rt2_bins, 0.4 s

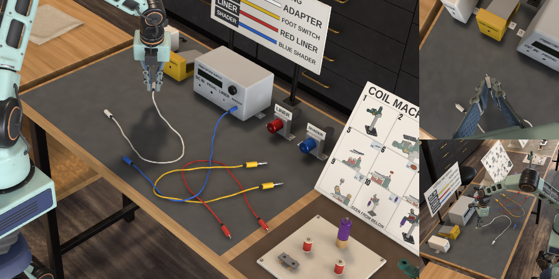R 583 105 77, 18 18 -97, 68 -73 0, 11. Base. Camera -510 -1113 1175, 58 53 -62, 70 -72 5

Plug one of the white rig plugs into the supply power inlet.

0 155 111 125 127 127 30 255 128 128 128
